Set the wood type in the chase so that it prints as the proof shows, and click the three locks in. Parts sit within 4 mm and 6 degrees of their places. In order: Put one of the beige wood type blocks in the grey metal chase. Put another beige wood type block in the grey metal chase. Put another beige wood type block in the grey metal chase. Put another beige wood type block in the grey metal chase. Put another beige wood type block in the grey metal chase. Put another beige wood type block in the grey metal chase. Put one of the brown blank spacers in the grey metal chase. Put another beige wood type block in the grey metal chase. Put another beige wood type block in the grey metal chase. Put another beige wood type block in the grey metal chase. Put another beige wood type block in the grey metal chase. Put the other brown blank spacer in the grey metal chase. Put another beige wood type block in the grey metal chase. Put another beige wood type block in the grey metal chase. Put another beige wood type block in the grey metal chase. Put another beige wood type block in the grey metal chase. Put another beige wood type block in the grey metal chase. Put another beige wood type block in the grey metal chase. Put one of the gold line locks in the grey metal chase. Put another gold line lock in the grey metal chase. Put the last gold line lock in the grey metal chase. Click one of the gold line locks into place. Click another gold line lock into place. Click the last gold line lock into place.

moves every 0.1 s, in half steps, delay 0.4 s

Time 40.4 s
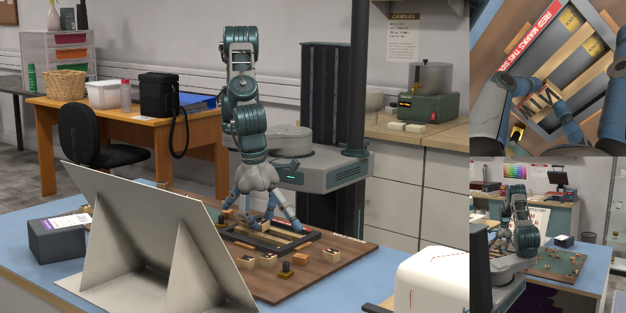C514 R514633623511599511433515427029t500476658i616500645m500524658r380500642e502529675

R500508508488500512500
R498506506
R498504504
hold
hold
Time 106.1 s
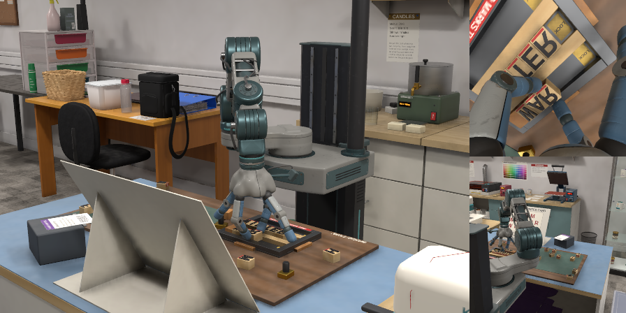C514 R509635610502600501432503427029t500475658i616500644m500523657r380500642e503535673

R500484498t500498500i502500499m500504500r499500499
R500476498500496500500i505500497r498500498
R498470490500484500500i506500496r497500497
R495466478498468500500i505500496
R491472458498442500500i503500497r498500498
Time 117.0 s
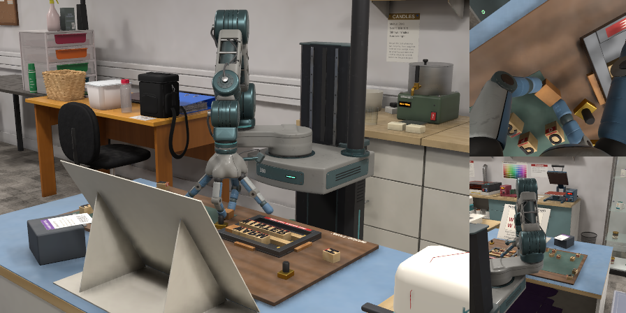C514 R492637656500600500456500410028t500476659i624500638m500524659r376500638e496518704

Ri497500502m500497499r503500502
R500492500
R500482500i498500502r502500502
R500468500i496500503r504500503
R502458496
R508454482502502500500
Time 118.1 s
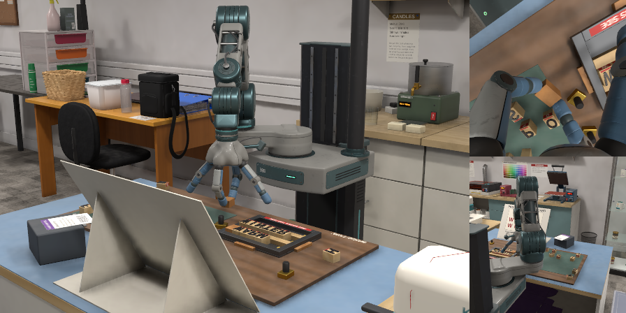C514 R494626652501600500454501411029t500476657i616500645m500524658r384500645e497516708

R557502386506518494500
R557502386506518494500
R555510389506516496500
R551518401504514496500
R538526427502512496500
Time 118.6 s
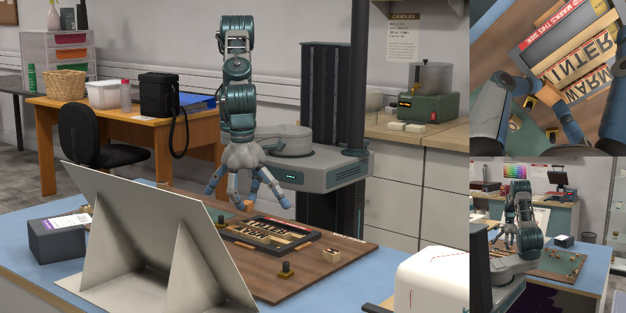C514 R508623624506600506442509419029t500476657i616500645m500524658r384500645e501524684

R523526455500508498500
R509516478
hold
hold
hold
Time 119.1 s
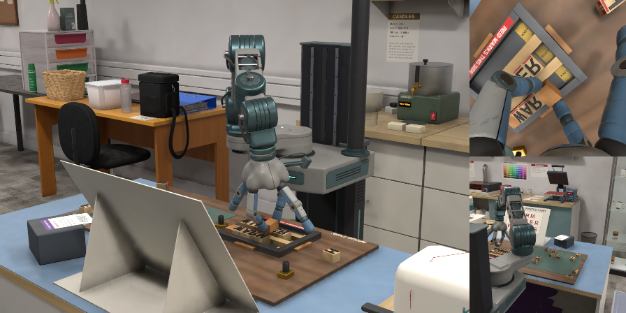C514 R519628602510599510433514427029t500476657i616500645m500524658r384500645e507535661

hold
R500512502498500500500
R500522502496500502500
R500522502
R500516500
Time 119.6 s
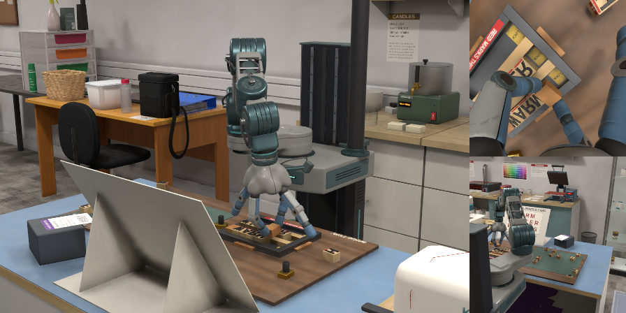C514 R520628601510599509433514427029t500476657i616500645m500524658r384500645e507536661

R498512502
R496508502
R496504500
R496502500498500502500
R500502502494500506500
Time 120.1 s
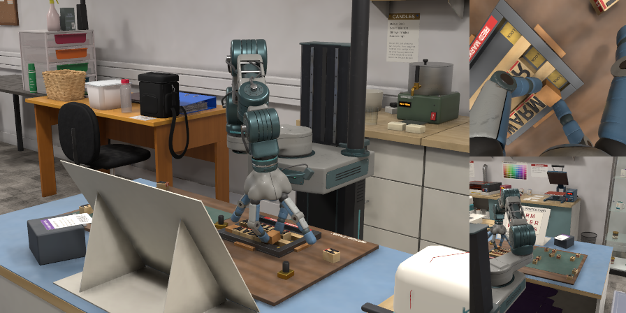C514 R519633601509599508432512427029t500476657i616500645m500524658r384500645e507537660

R502504506488500510500
R502504506486500512500
R500504506488500512500
R498504506
hold
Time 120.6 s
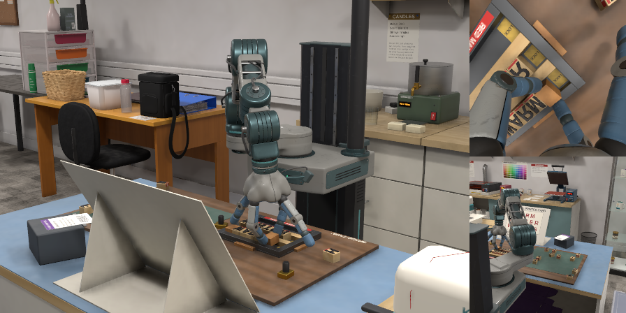C514 R519634602506600503432506427029t500476657i616500645m500524658r384500645e508535663

hold
R500500502
hold
hold
hold
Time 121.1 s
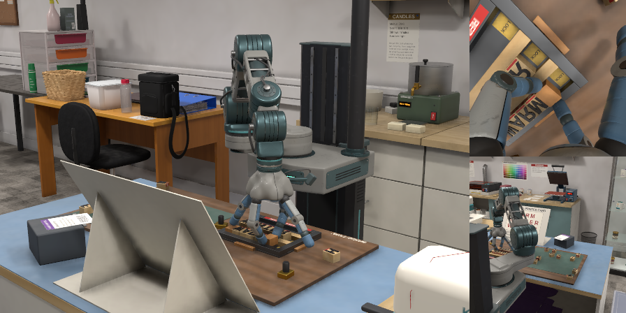C514 R518635603501600498432499427029t500476657i616500645m500524658r384500645e510534666

hold
hold
R500500502
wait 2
R500502502t500501500m500498499
Rt500499500m500499500
Rt500497500m500502500
R498500500t500495500m500504500
R498496500
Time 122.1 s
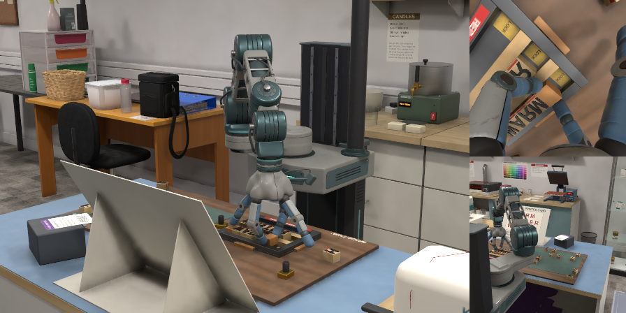C514 R518635603501600498432499427029t500476657i616500645m500524658r384500645e510533666

R498492500t500498501m500501500
R500484500t500495501m500502500
R498478502t500497501i501500499m500503500r499500499
R490470514500504500500t500498500i505500497m500502500r496500497
R479464533500510500500i506500495r494500495e485476540
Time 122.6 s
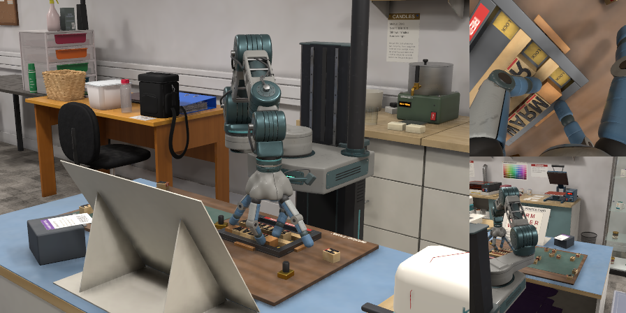C514 R518635603501600498432499427035t500474656i616500645m500528658r384500645e510533666

R460470563500516500500i506500495r494500495e472472567
R443482590500524500500r495500496
R433492606500528500500i502500498
R433498608502530500500
R431500610502530498500i501500499
